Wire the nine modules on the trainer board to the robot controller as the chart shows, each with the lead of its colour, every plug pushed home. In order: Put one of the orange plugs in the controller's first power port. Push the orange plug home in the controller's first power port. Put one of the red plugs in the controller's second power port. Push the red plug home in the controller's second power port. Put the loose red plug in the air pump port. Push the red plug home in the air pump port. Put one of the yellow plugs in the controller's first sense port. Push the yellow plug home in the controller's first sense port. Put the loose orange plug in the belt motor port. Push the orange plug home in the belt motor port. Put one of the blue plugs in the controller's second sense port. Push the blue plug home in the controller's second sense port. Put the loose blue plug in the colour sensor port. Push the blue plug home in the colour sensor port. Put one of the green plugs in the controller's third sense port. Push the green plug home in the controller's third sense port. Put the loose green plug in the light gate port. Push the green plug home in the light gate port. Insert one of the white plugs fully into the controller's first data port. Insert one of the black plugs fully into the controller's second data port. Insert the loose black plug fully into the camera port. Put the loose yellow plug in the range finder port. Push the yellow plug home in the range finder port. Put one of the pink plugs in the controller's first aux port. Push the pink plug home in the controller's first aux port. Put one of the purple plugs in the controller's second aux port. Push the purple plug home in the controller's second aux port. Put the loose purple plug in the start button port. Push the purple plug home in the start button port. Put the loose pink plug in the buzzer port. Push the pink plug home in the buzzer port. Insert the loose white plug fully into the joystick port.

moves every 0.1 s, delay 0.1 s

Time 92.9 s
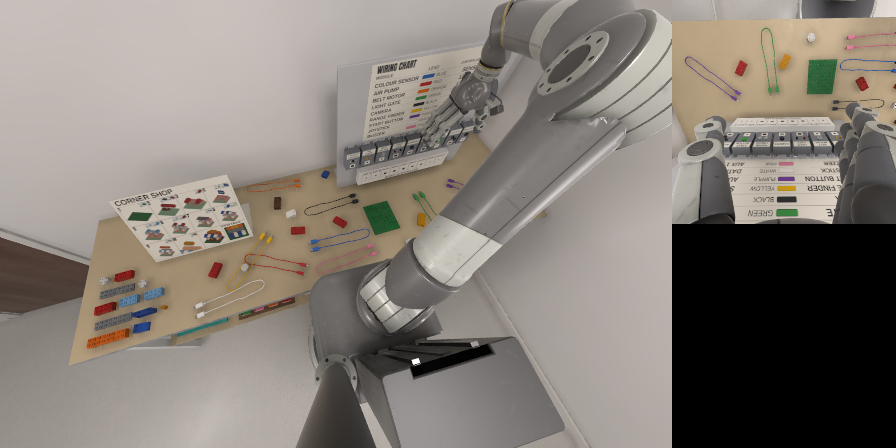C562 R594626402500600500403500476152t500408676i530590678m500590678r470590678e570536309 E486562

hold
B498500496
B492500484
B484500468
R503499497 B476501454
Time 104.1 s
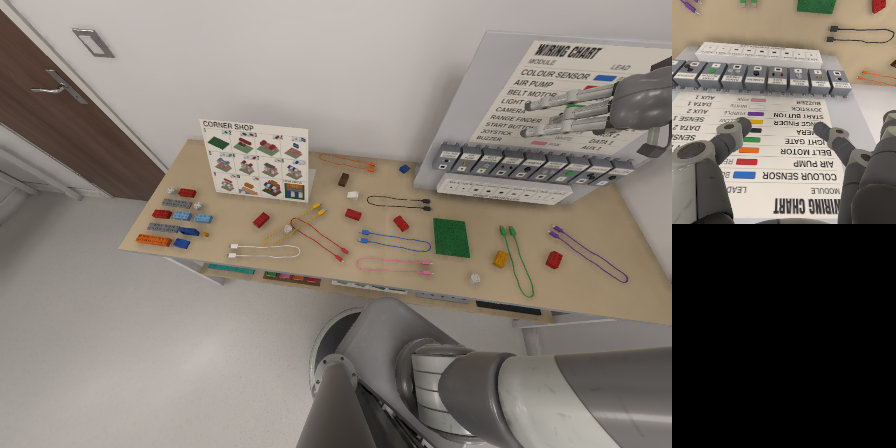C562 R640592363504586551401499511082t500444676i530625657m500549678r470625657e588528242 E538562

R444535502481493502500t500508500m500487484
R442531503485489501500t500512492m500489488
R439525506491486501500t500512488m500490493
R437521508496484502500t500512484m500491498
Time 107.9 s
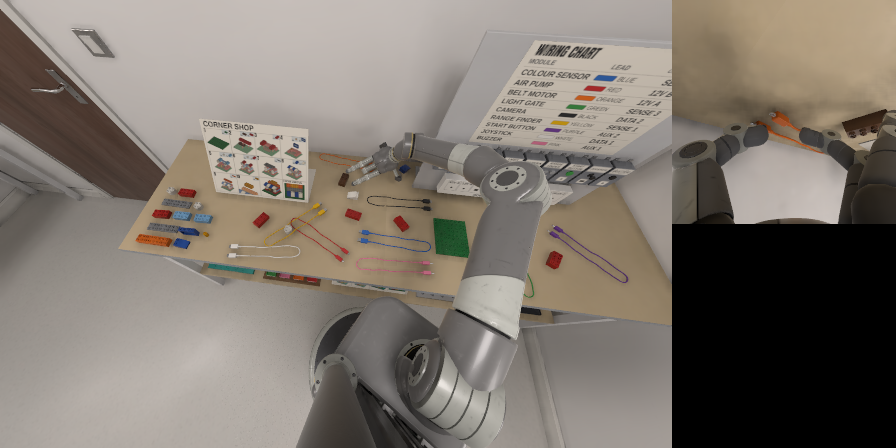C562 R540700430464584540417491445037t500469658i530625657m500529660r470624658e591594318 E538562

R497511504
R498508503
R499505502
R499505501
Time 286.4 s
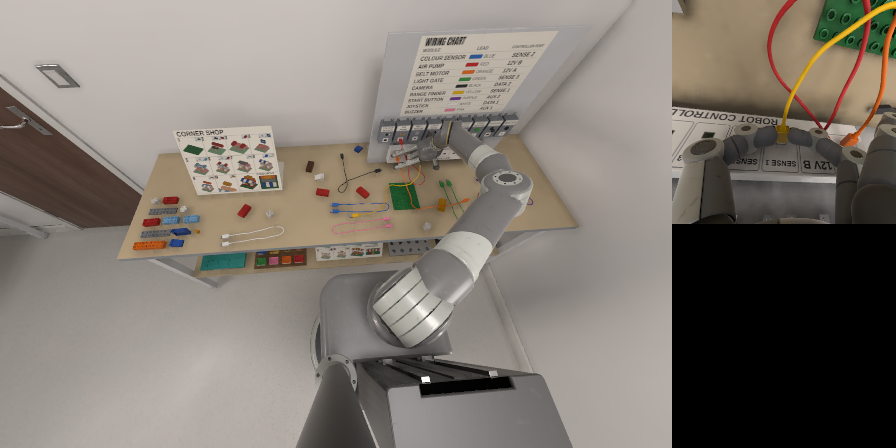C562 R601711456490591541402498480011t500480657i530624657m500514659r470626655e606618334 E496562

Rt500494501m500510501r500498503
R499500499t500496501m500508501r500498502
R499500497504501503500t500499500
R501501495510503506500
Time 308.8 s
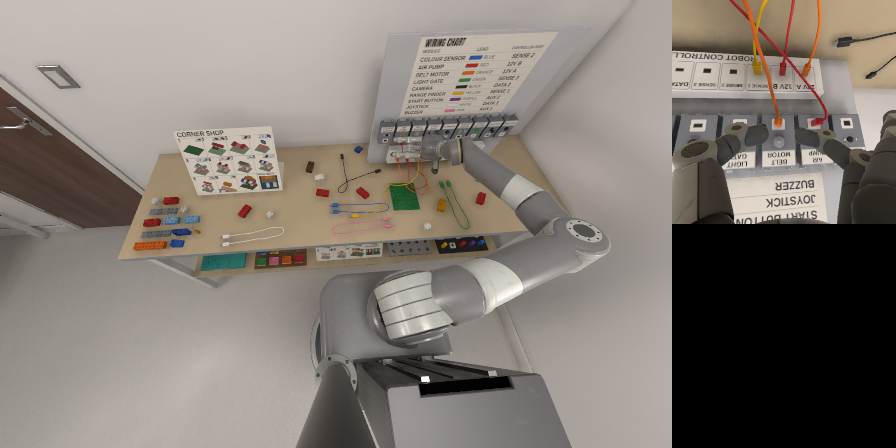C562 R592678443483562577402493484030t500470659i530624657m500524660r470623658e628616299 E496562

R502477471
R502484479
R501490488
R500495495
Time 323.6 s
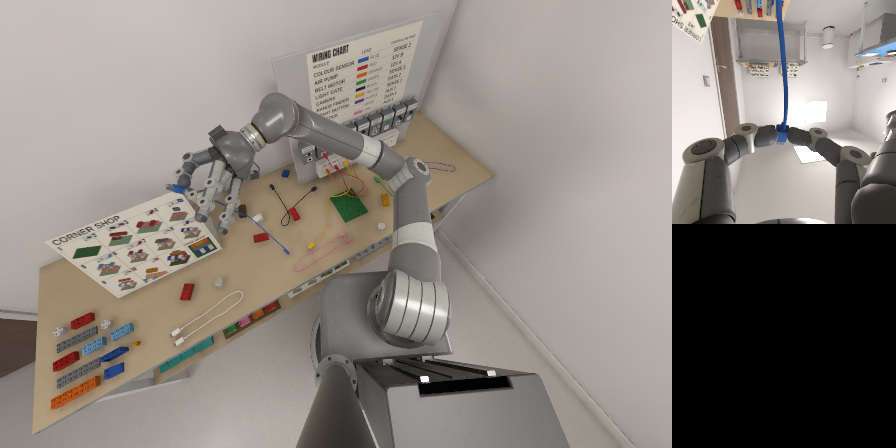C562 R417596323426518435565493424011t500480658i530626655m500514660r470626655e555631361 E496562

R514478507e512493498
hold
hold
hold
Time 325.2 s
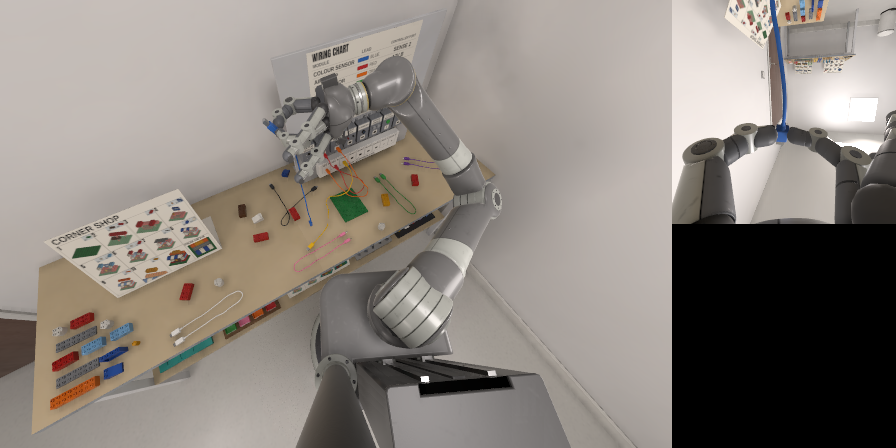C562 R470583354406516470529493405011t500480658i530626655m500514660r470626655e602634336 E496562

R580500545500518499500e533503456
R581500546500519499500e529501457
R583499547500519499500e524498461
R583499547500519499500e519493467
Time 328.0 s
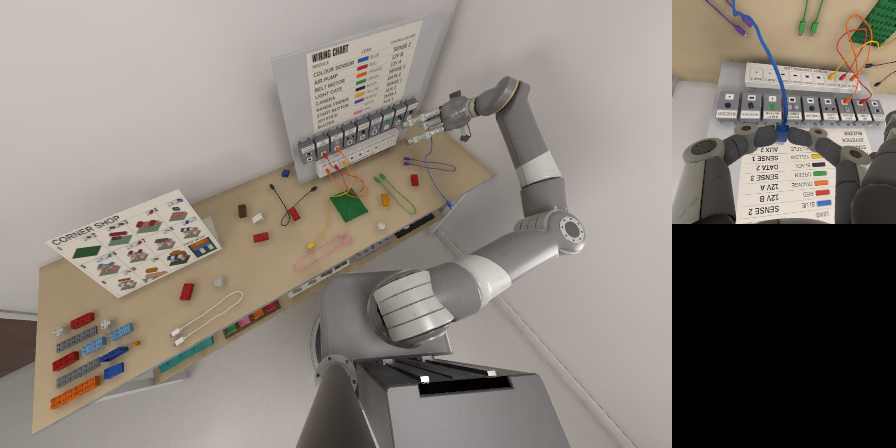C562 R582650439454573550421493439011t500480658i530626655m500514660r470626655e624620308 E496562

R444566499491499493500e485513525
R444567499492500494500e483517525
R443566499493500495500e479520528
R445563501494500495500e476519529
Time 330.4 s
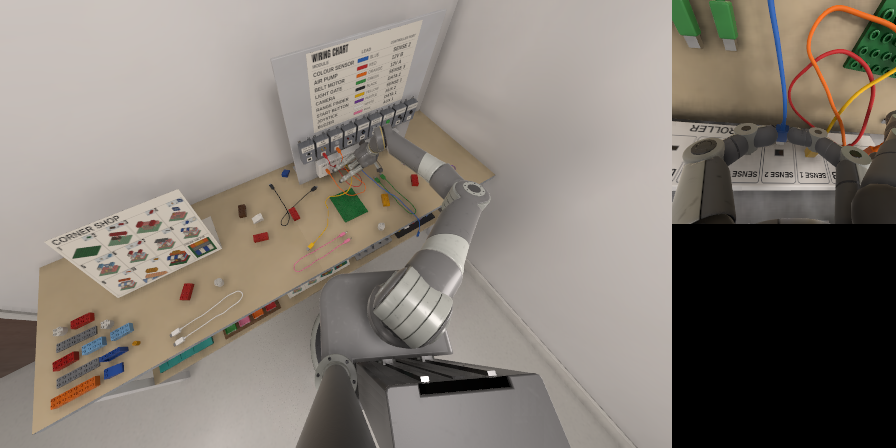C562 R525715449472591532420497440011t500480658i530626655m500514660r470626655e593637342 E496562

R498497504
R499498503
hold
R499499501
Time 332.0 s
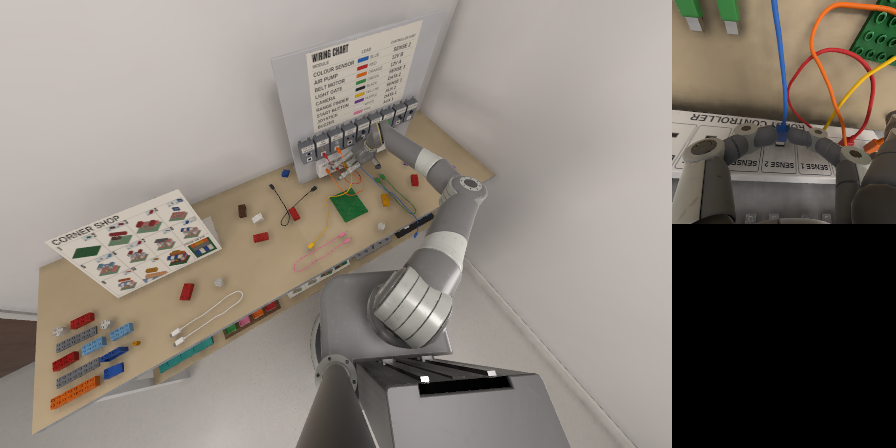C562 R523713451473591532420498440011t500480658i530626655m500514660r470626655e591635344 E496562

hold
hold
hold
R499500500500501500500
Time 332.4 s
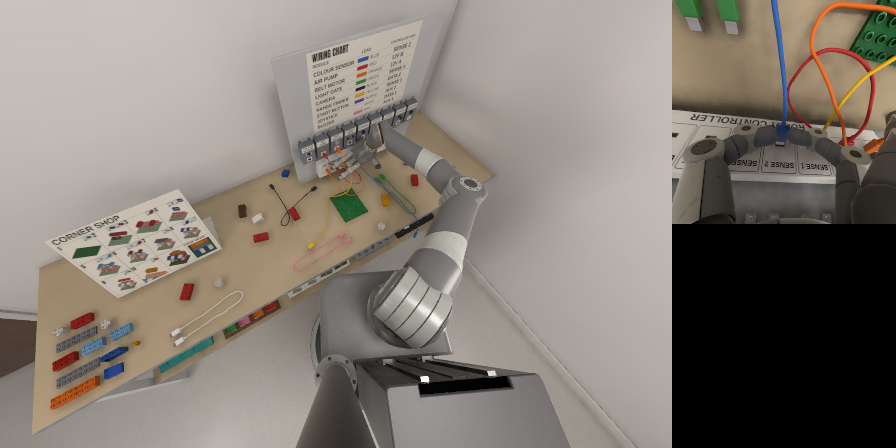C562 R523713451473591532420498440011t500480658i530626655m500514660r470626655e591635344 E496562

hold
R499500501
R499500502
R498500502
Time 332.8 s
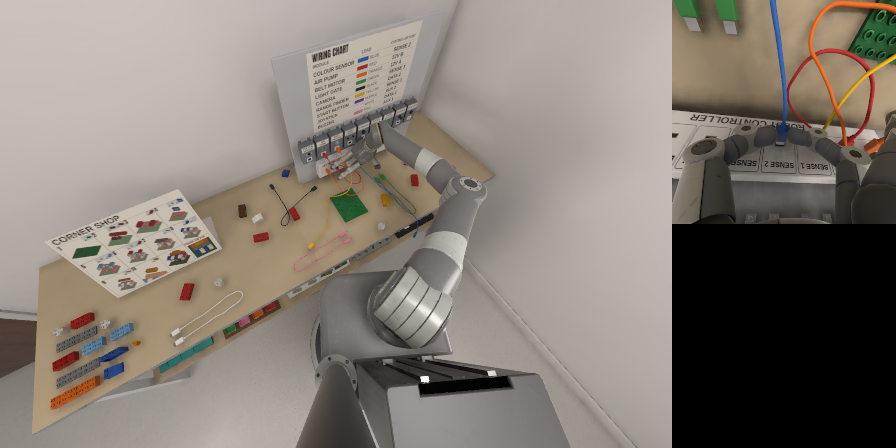C562 R523713451473591532420498440011t500480658i530626655m500514660r470626655e591635344 E496562

R498500501
R499499501
R500500502
R499500502501500498500e498502501
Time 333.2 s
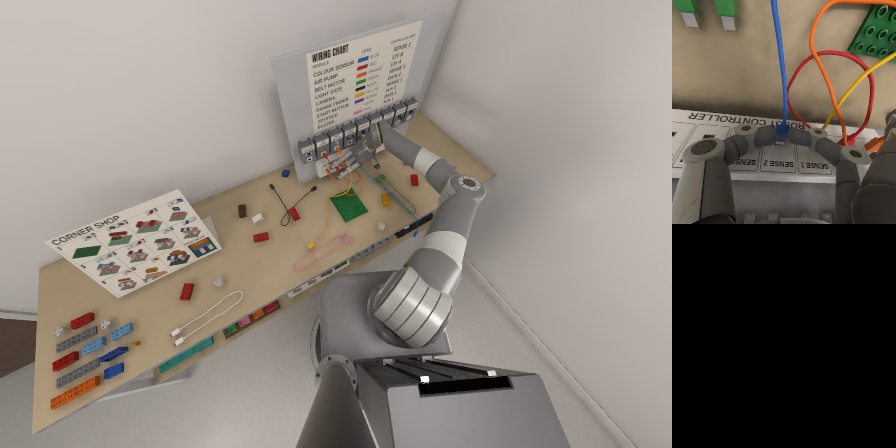C562 R523713452473591532420498440011t500480658i530626655m500514660r470626655e590635345 E496562

R498500502502500497500
R498501502
R498501503
R498501503498501502500
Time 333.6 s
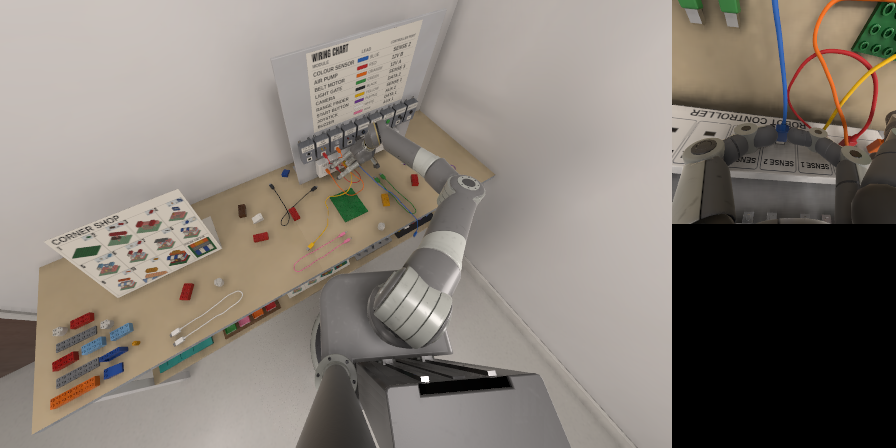C562 R522713453475591534420501440011t500480658i530626655m500514660r470626655e589635345 E496562

R498501503497501505500
R497501503498500503500
R497501503500500499500
R497500502501500498500
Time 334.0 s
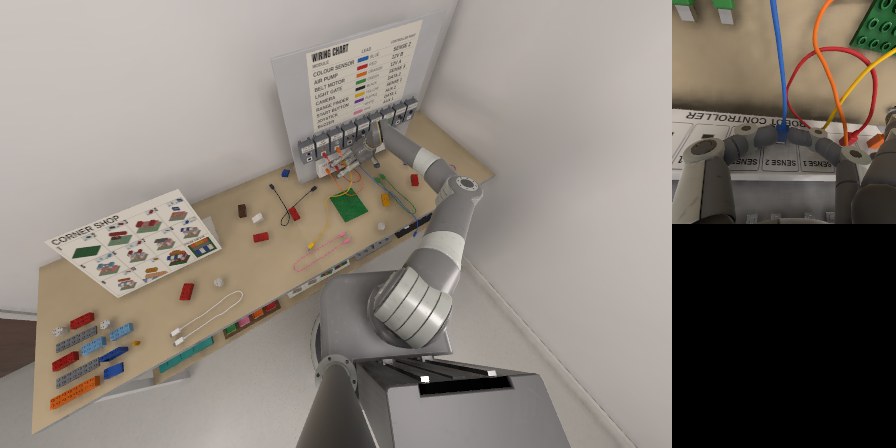C562 R522713453471590532420496440011t500480658i530626655m500514660r470626655e588636346 E496562

R497501502
hold
hold
hold
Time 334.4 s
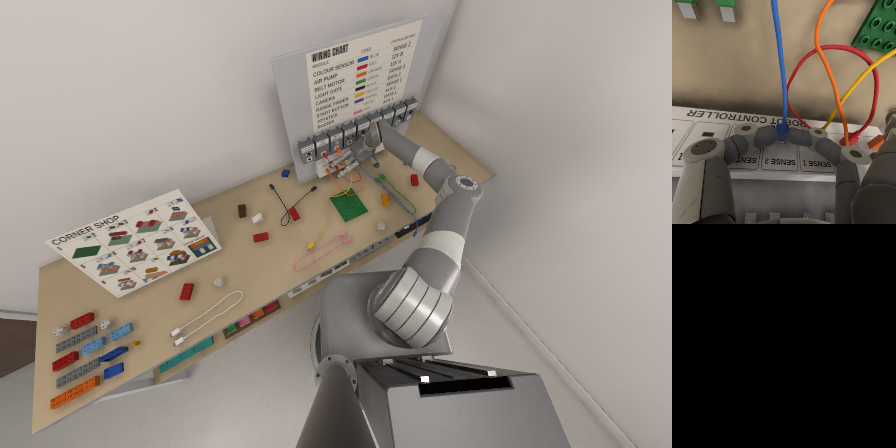C562 R522713454473590533420498440011t500480658i530626655m500514660r470626655e588636346 E496562

hold
hold
Re497488505
Re497477507
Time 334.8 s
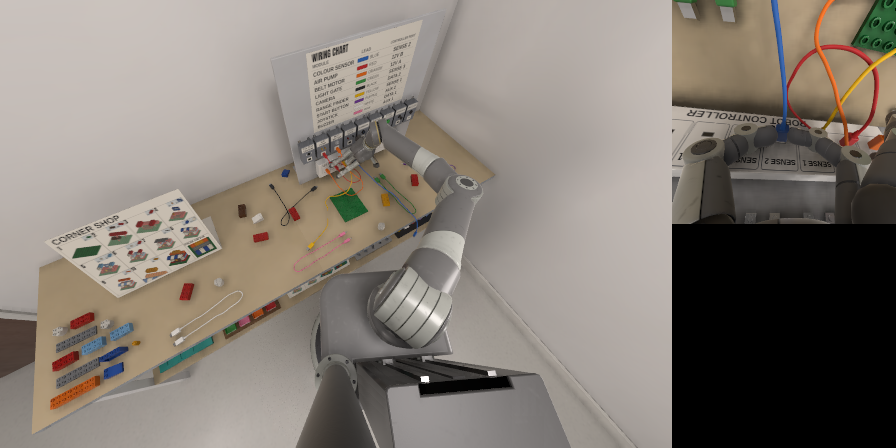C562 R522713454473590533420498440011t500480658i530626655m500514660r470626655e588636346 E496562

Re496476507
Re494476508
Re493475508
Re493475506
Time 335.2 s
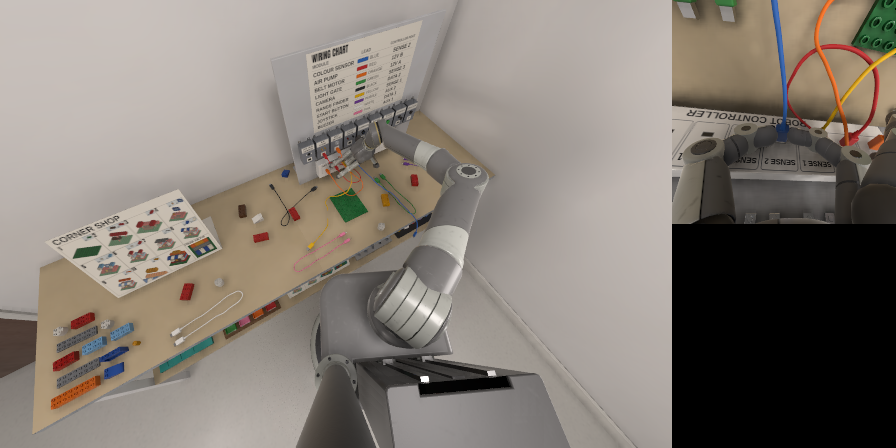C562 R522713454473590533420498440011t500480658i530626655m500514659r470626655e588626348 E496562

Re490476508
hold
hold
hold
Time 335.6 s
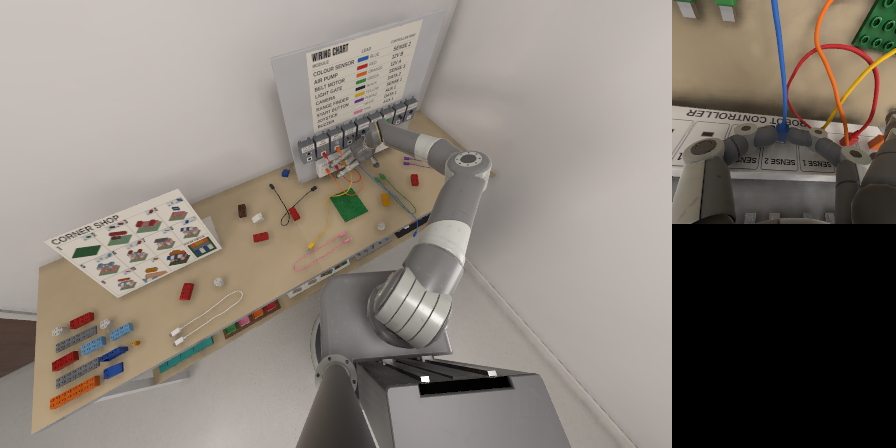C562 R522712454473590533420498440011t500480658i530626655m500514659r470626655e586617350 E496562

hold
R498501501t500495500i500499502m500509500r500498502
R499500501m500511500
R499500500t500494500m500511501r500497503
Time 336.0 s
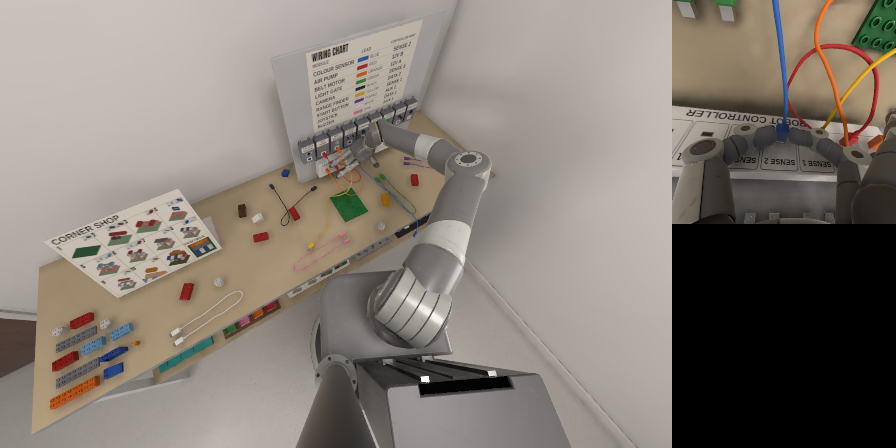C562 R522712454473590533420498440015t500478657i530626656m500517659r470626656e586617350 E496562

R501501499500501500500t500497500m500504501
R503501497502502504500t500499500
R504502496505503509500t500501501
R505503492510505516500m500499500
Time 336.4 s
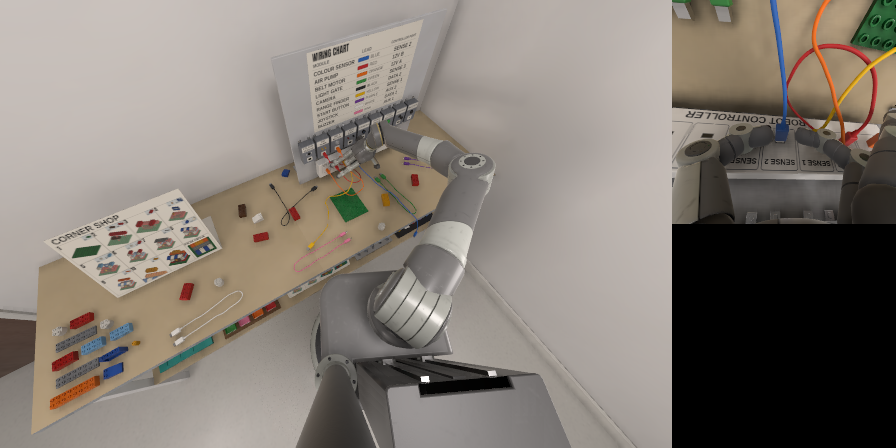C562 R522713453469588535419495441026t500475657i530625657m500524660r470624658e588617348 E496562

R505504489515507522500t500501500m500498500e534496474
R506505490515507522500r500501499e525487479
R505505492513507519500m500499500e523506478
R504505495507505511500e515519485
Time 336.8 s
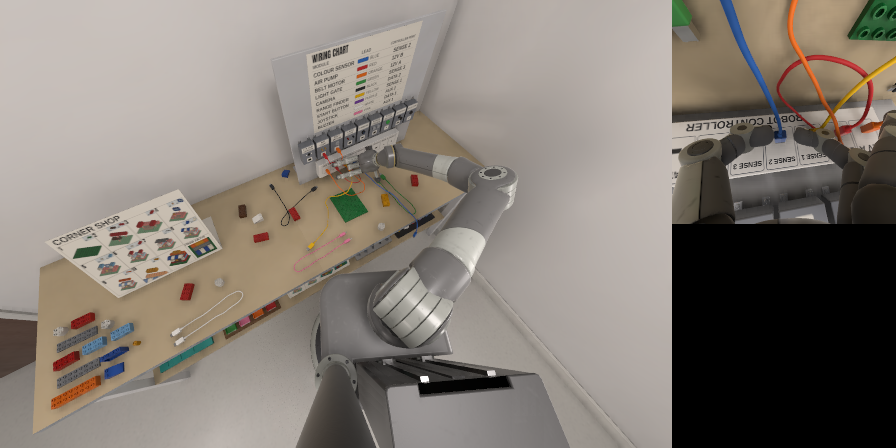C562 R524715450451569554417483447023t500476658i530625657m500522660r470624658e601619339 E496562

R502502498
hold
hold
R499500500
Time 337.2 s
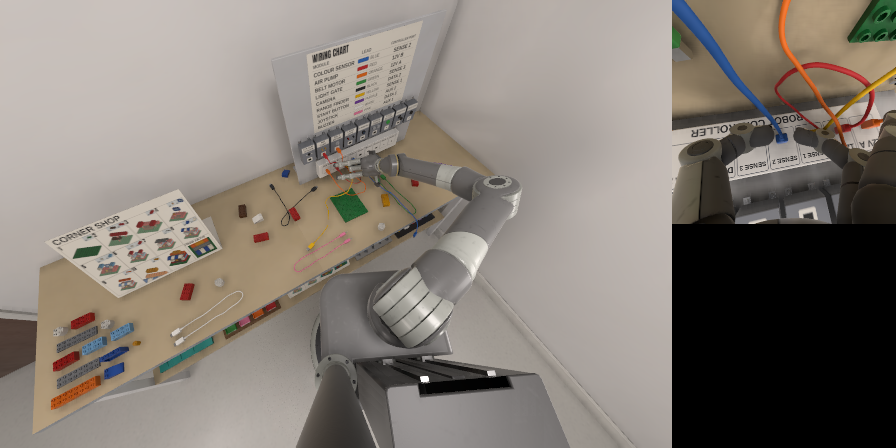C562 R524715449449563558417479449023t500476658i530625657m500522660r470624657e605623335 E496562

hold
hold
hold
Rt500504500m500495500
hold
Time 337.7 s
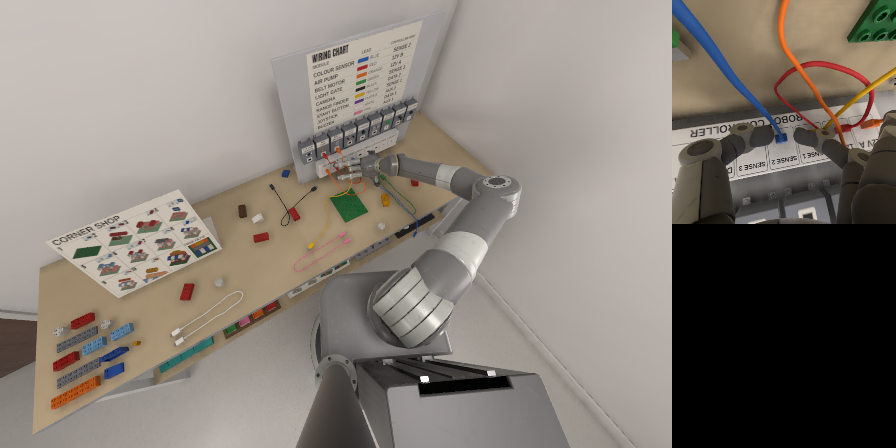C562 R524715449448563558417479449023t500476658i530625657m500522660r470624657e604623335 E496562

Rt500504500m500495500
Rt500504500m500495500
hold
Rt500504500m500498500
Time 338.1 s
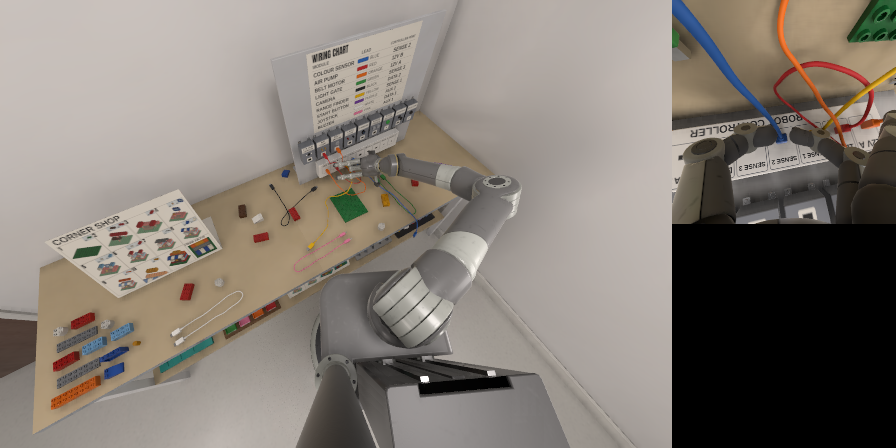C562 R524715449448563558417479449013t500480658i530625657m500516660r470624657e604623335 E496562

Rt500501499i500499501m500497499
Rt500504497i500496504m500492496r500495504
R500499501t500500499i500499500m500498499r500500499
R499499503t500501501i500501499m500503502
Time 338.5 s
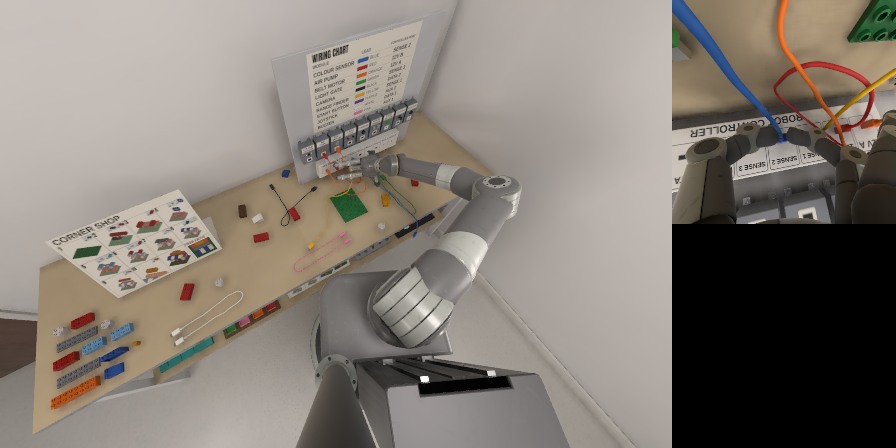C562 R524715449449563558417479449005t500483657i530624658m500511659r470623658e604623335 E496562

R497500504i500504496
R496501505r500501500
R496500506m500501500r500500501
R495499508r500500501
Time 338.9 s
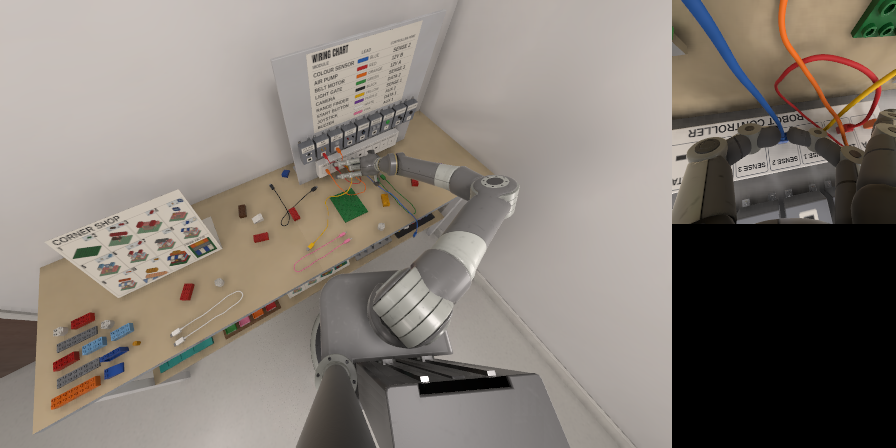C562 R523716450449563558417479449006t500484657i530622660m500514660r470625656e603624336 E496562

R493499510
R492499512t500499502
R491498512t500498502i500503497
Rt500499501i500501499m500497499r500499501
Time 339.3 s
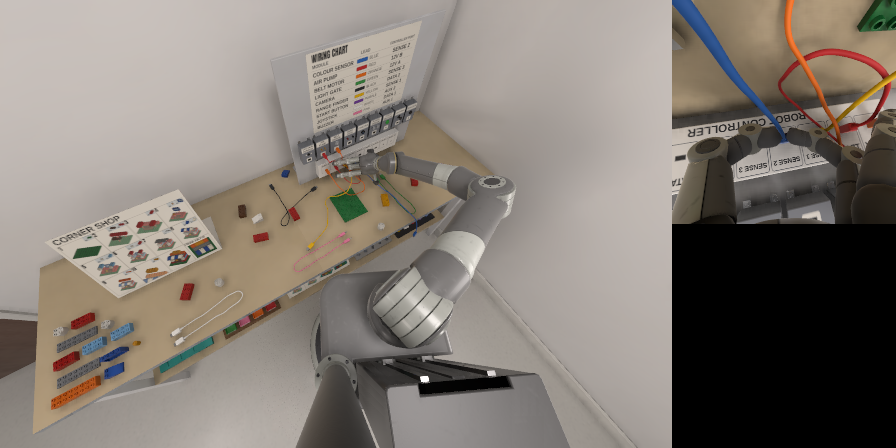C562 R522716453449563558417479449005t500486655i530622660m500514659r470624657e602626337 E496562

R494499506t500502501i500498502m500493498r500495504
R497498502t500504500i500494504m500490496r500492507
R498498500t500504500i500492506m500490496r500492507
Ri500493506m500492497r500492506
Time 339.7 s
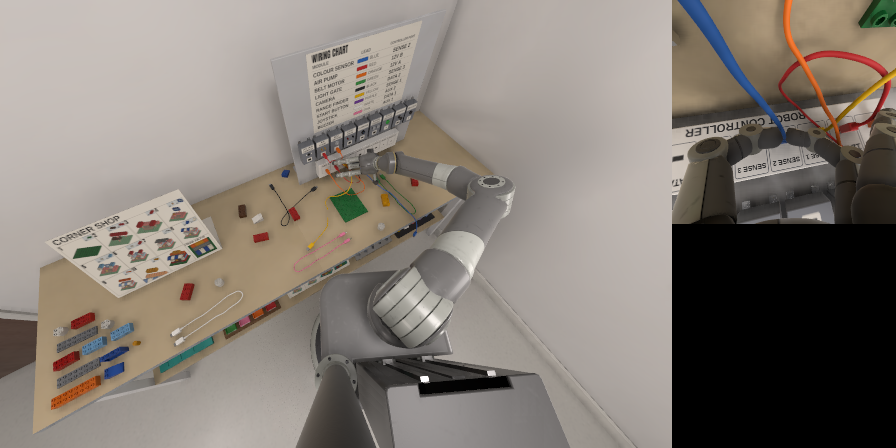C562 R523716452449563558417479449001t500486655i530618663m500511658r470620661e602625337 E496562

Rt500503500i500496503m500495498r500492506
R498499501t500502501m500497499r500492506
Rt500501501m500498499r500493505
Ri500501499m500499499r500498501
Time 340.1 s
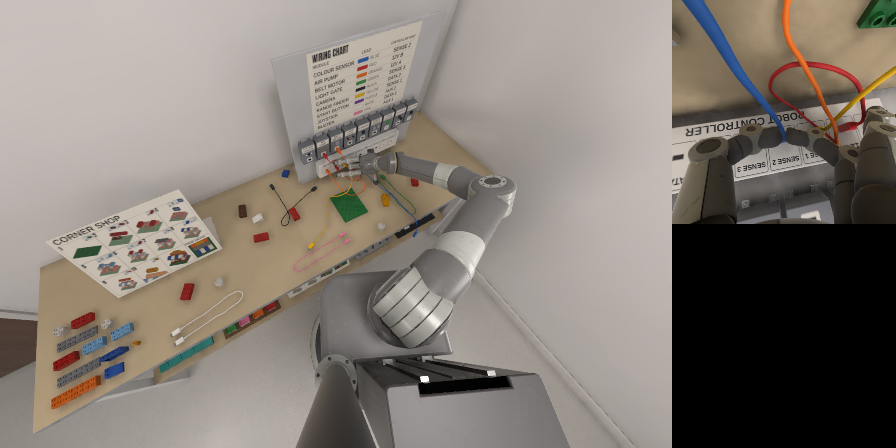C562 R523715452449563558417479449001t500486656i530611669m500511659r470612667e602625337 E496562

Rt500500501i500503497m500499500r500503498
Ri500506496m500499500r500505497
Ri500508494r500504497
Ri500509493m500499500r500505496
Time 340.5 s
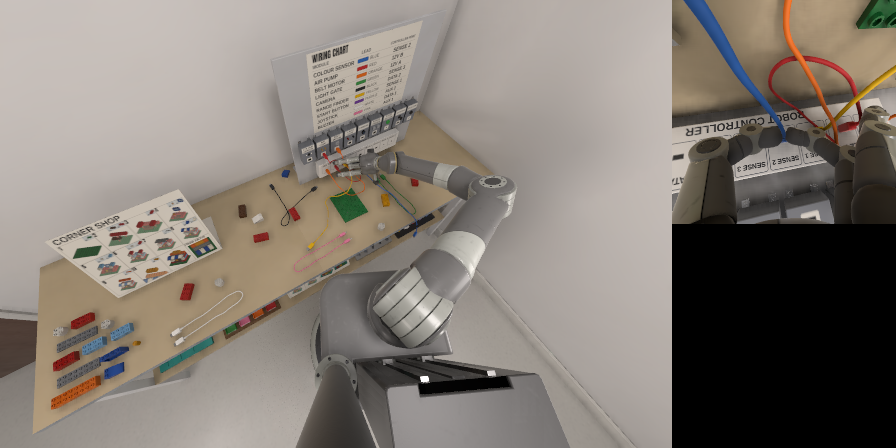C562 R523715452448563558417479449002t500486656i530610669m500511659r470614666e603625337 E496562

R498500502i500507494m500501500r500506495
Rt500499501i500506495r500507494
Ri500506495r500506495
Ri500506495r500506495
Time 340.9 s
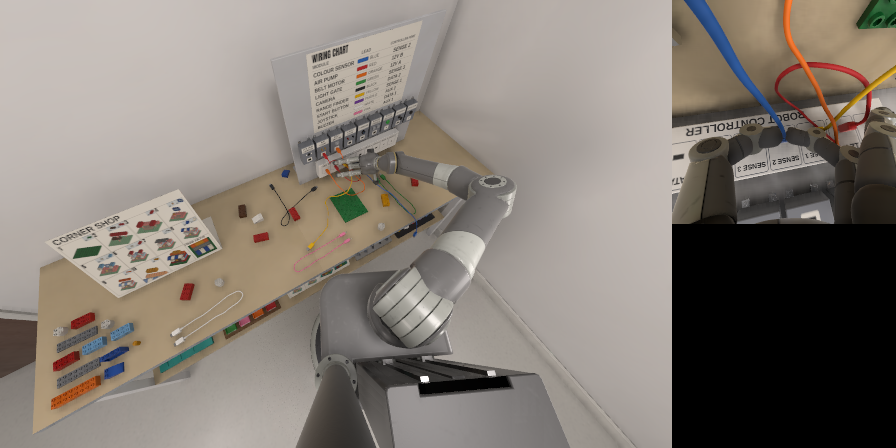C562 R523715452449563558417479449003t500486656i530615665m500512659r470616665e602625337 E496562

Rt500499502i500506495
hold
R498499501i500505496r500504496
R499498499t500495502m500503501r500504496
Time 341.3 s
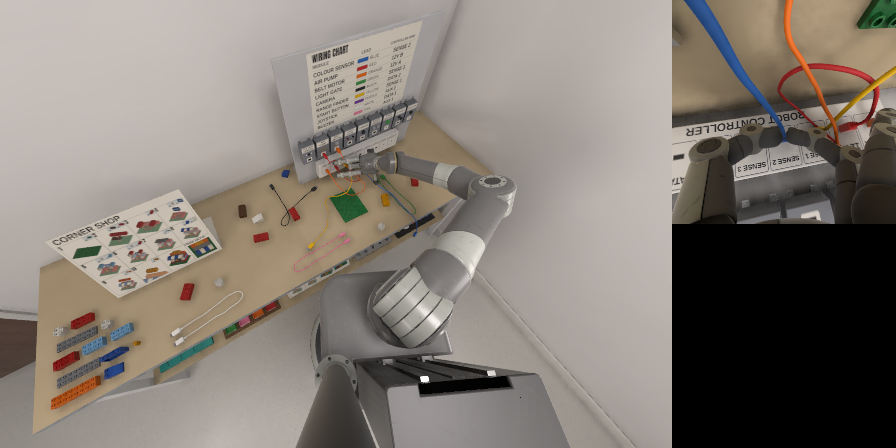C562 R523715452449563558417479449003t500486656i530620661m500512659r470619662e602625337 E496562

R501494495t500490502i500503497m500508500r500505496
R506488488t500489501m500511500r500503497
R512481479m500508500r500504496
R517473471r500505495
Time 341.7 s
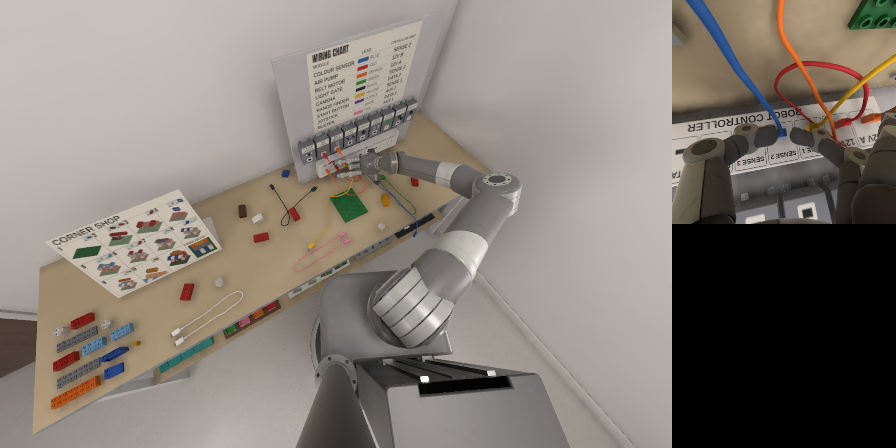C562 R524713449449563558417479449017t500479658i530624658m500519660r470620661e604620335 E496562

R521466464r500503497
R523462460
R524461458r500503497
R524462456498498499500r500504497
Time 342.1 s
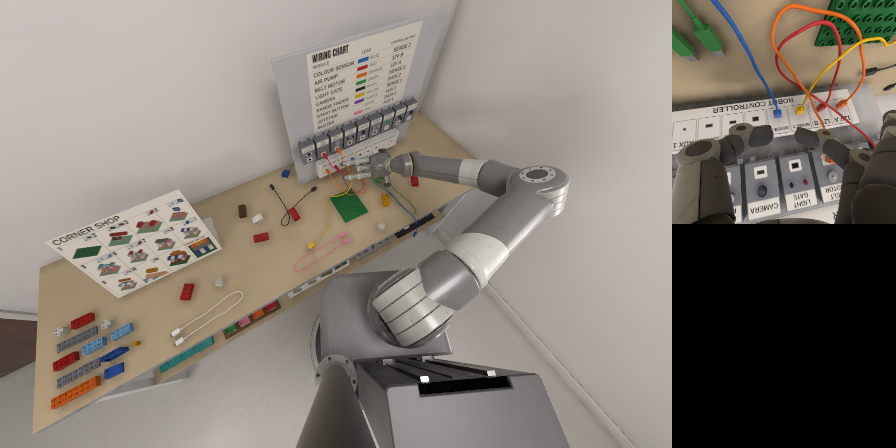C562 R533699434449563558416480449025t500475658i530624657m500523660r470617664e613602323 E496562

R527466455496498497500r500505496
R532472455493497495500r500505495
R536478455489496492500r500505496
R541483453485495489500r500505496e506479460
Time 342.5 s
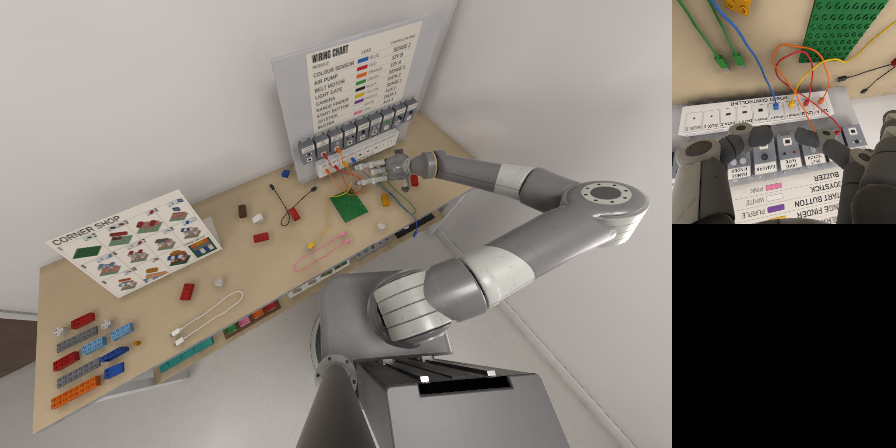C562 R546684415451569554416481449026t500474658i530624657m500523660r470620661e623591302 E496562

R544489453483494488500r500505496e500474468
R545495455484494488500r500504496e495472476
R545503460487495489500e494476482
R542516466491497491500r500502498e499490484
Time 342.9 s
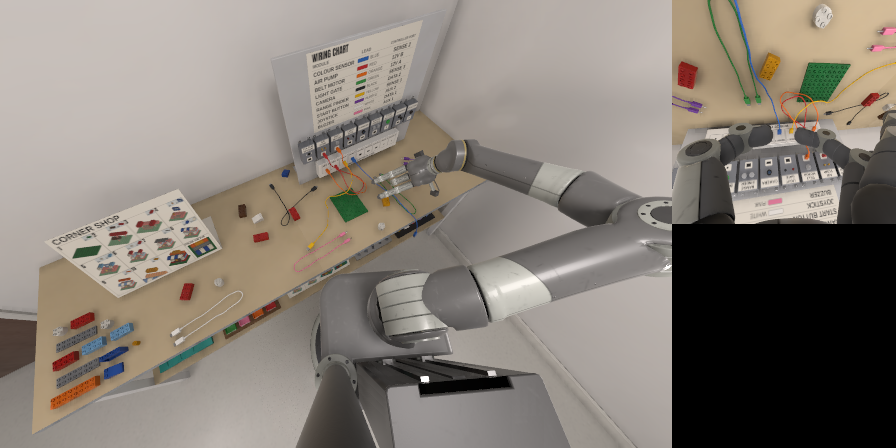C562 R565679394462586534417485446026t500474658i530624657m500523660r470623658e624579286 E496562

R540529473496498494500r500504496
R536542480501498497500
R531548486503499498500
R522547491504499499500
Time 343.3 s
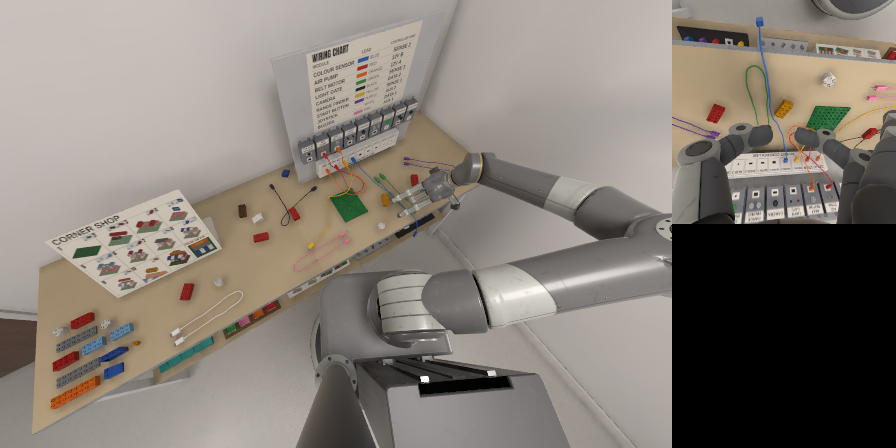C562 R583691381469591528418489444026t500474658i530624657m500523660r470622659e626581278 E496562

R515542494503500500500r500503497e510530495
R509534496
R503525498501500499500
R500517500r500503497
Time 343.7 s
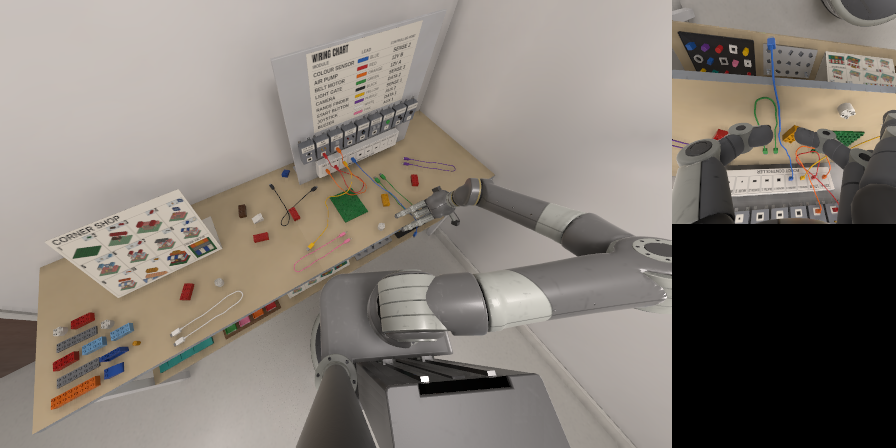C562 R590710379469590531418491443026t500474658i530624657m500523660r470622660e630593276 E496562

R500510500
hold
hold
R499500500r500503497
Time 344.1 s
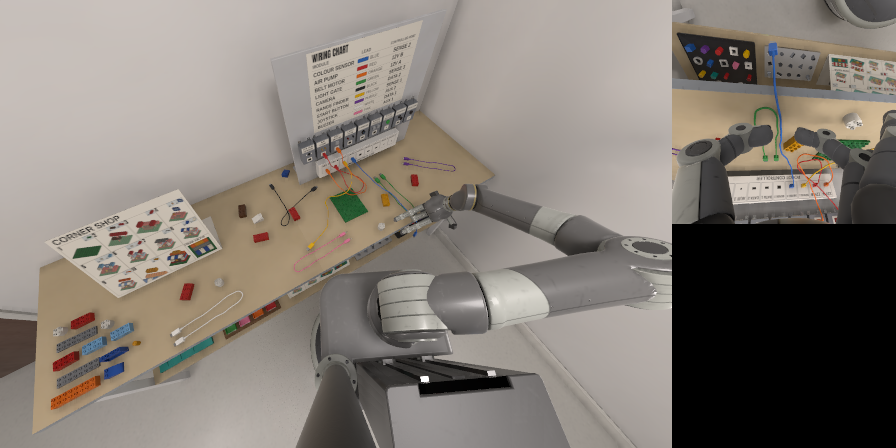C562 R591715378469590532418492443026t500474658i530624657m500523660r470621661e630596278 E496562

hold
R500500500
Rt500502500m500499500r500505496
R500499500500503500500t500502499m500498499
R500499500499507500500t500501500m500499500
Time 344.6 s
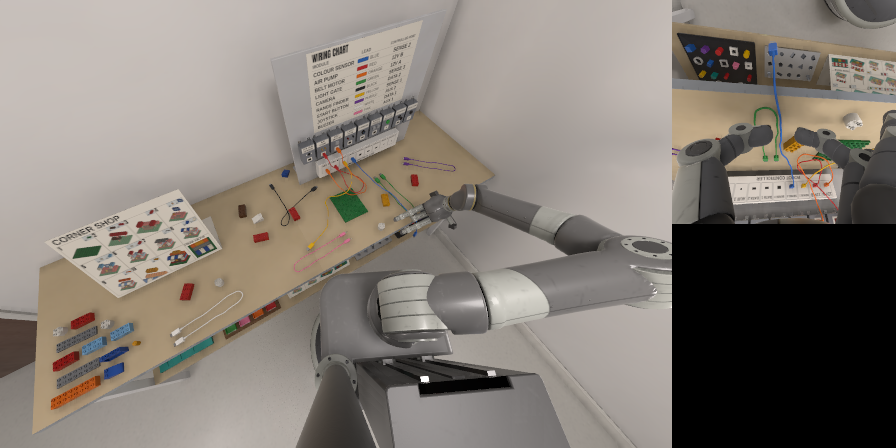C562 R590715378469590532418493443025t500475658i530624657m500523660r470620661e630596278 E496562

R500499500499512500500t500502499i500499501m500496499r500502498
R501498500499517499500t500505498i500493506m500492497r500498502
R500498499499518499500t500500501i500501500m500500501r500502498e486466520
R500497500499516499500t500499501r500504496
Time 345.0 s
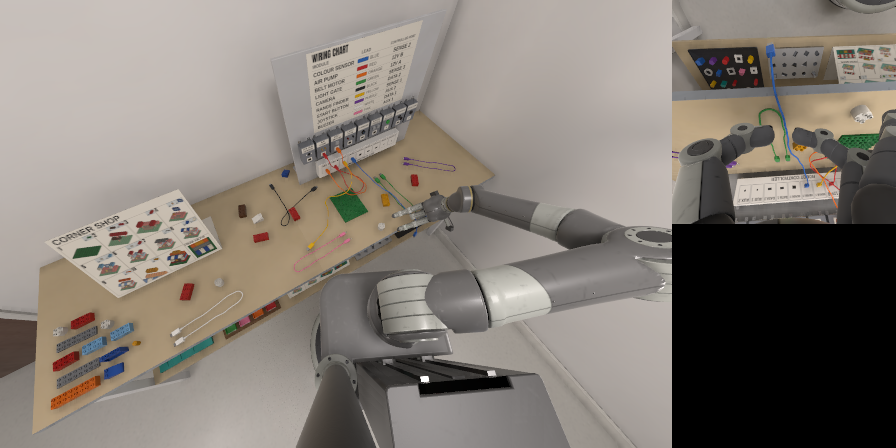C562 R591715378476590535409492458018t500477657i530623659m500519658r470621660e628589281 E496562

R500498500499514500500
R500498499499514500500r500502498e483475521
R501498499499514500500e483477520
R499498500498515500500
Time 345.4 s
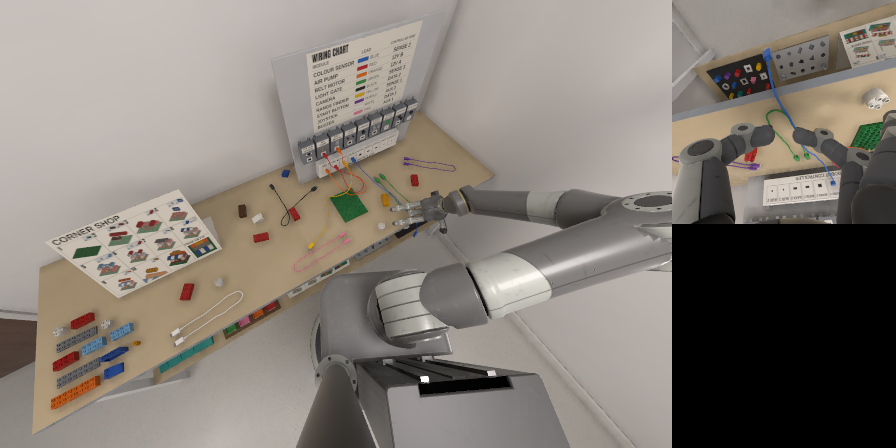C562 R591714379485591539402492480021t500476658i530624657m500521660r470625657e621576290 E496562

R500498499498519500500
R501497500499522500500
R501496501499526500500
R500496501498530500500
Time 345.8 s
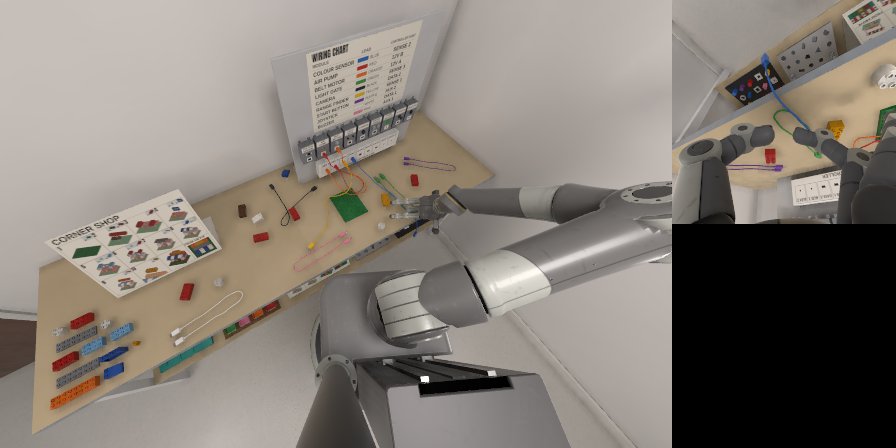C562 R591713378496592540401492508022t500476658i530625657m500521660r470625657e621576290 E496562

R501496500498532500500
R501497500498532501500e502511510
R500498500498533501500
R500499501499533500500
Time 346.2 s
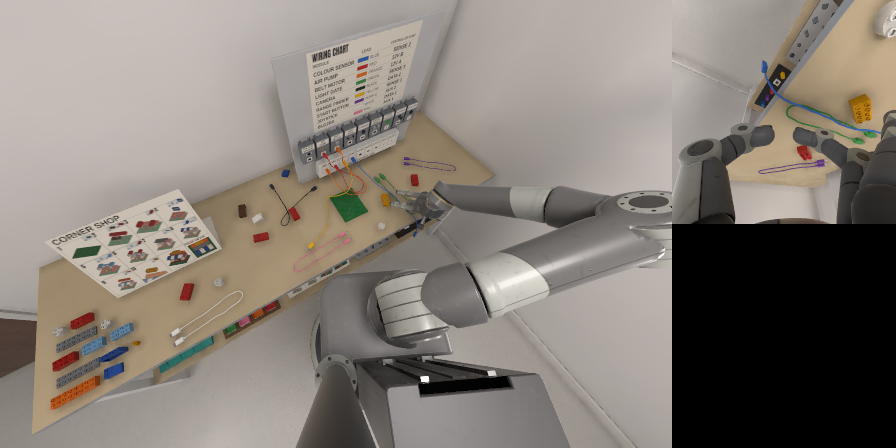C562 R592711378512593535416491553022t500476658i530625657m500521660r470625657e623581292 E496562

R499501502499532499500e496512523
R498503503500532499500
R498506503500532498500
R498507504500532497500e490514533
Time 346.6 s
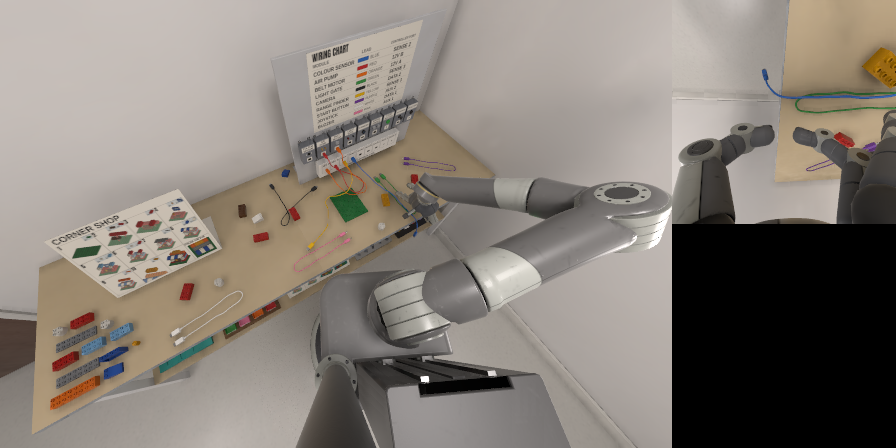C562 R593711379527593524452492588022t500476658i530625657m500521660r470625657e622586301 E496562

R497508503500532496500e490517532
R498508503500532496500
R498507504500532497500
R497507504499532497500
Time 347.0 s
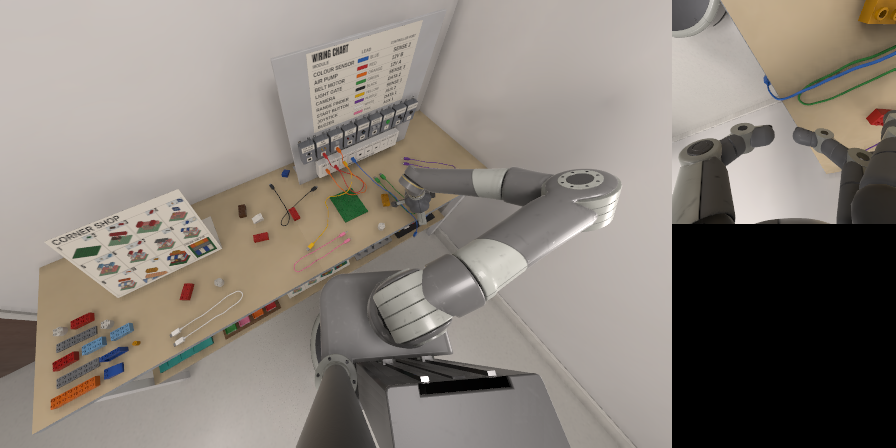C562 R592714380540591507500492600022t500476658i530625657m500521660r470625657e617593314 E496562

R498507504498532497500e487518525
R498508504498532497500e489523522
R499509503498530497500
R499510502499526497500
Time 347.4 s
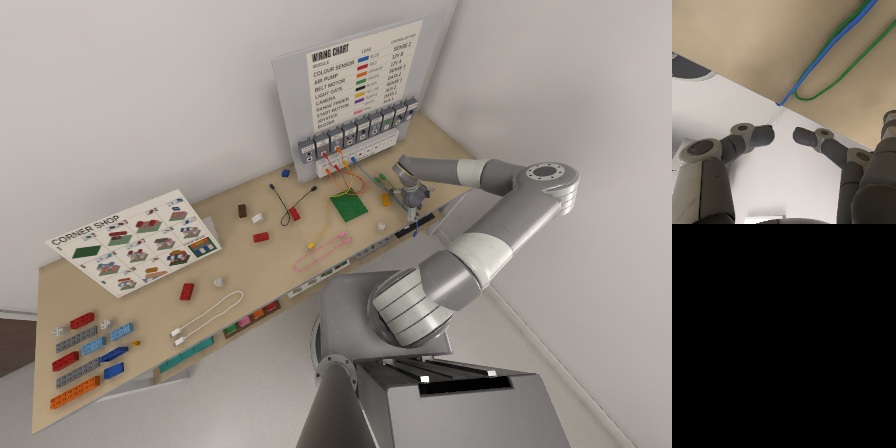C562 R591718381541590485548493587022t500476658i530625657m500521660r470625657e612602325 E496562

R500512500499520498500
R502515497499514499500
R504517496500508500500e501518501
R504518496e502515499
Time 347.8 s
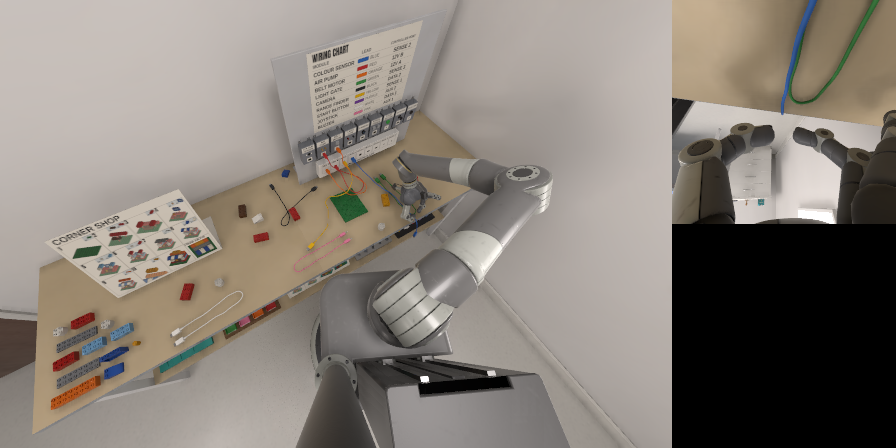C562 R592723381537588470573492567022t500476658i530625657m500521660r470625657e609609330 E496562

R503515497e502511498
R501511499
R500507500
R500504500
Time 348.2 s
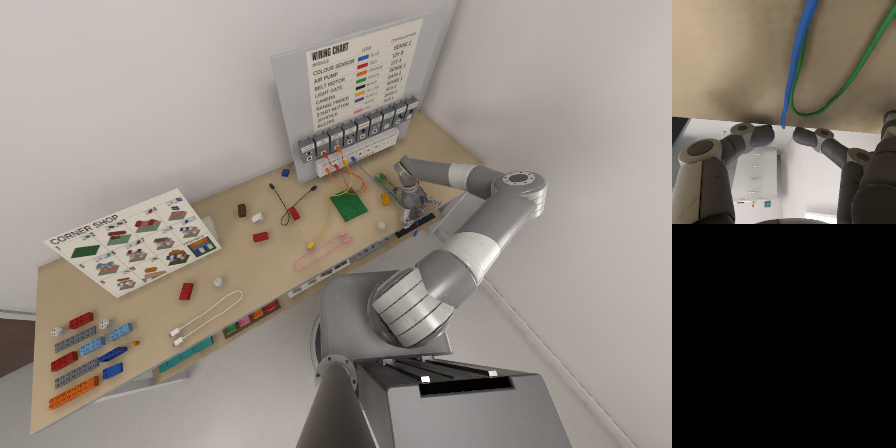C562 R593729379536588469575493566022t500476658i530625657m500521660r470625657e610613330 E496562

R500503500
hold
hold
Rt500504501m500495500
hold
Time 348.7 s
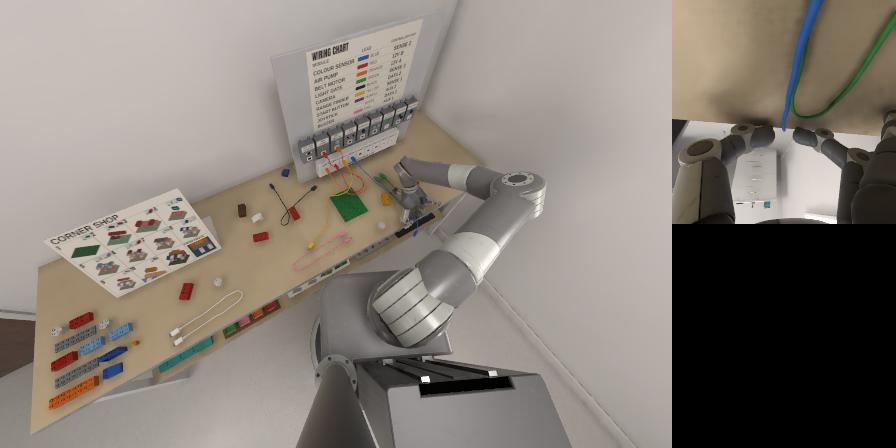C562 R593729380535588469575493566021t500477657i530625657m500521660r470625657e610614330 E496562

Rt500504501m500495500
Rt500503501m500495500
Rm500495500
Rt500503501m500495500
